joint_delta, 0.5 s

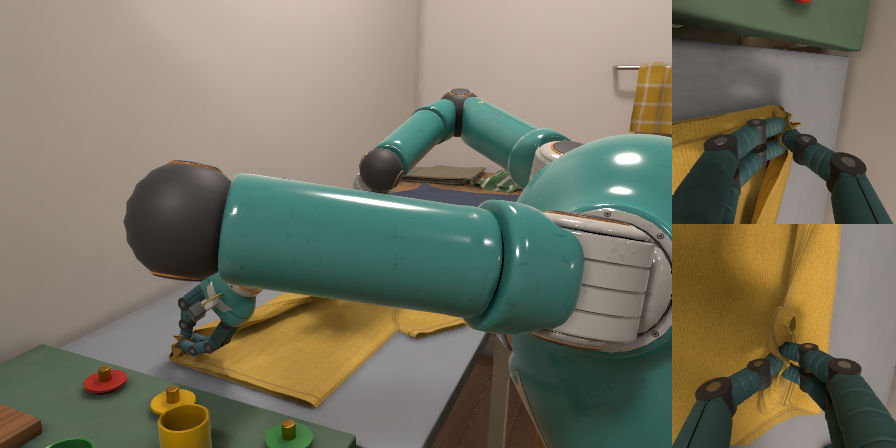R joints 127 82 -95 135 71 -75 94, 483 -207 47, 41 -6 -91, 90 -14 42, 0, tips 0 -9 145, 12 3 146, -12 4 146. L joints 125 56 -97 115 -134 66 93, 608 61 38, 68 -10 -72, 71 -13 69, 0, tips 0 6 146, 12 -6 147, -12 -5 146. Torso joints 330. Base. Camera 130 736 425, 33 -91 -26, -94 -34 -1

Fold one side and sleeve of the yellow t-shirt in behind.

R475493489525434500546501t500528483i500480488m500477487 L488498483524417513555500t500470480i500524487m500522488 T499 B500500500
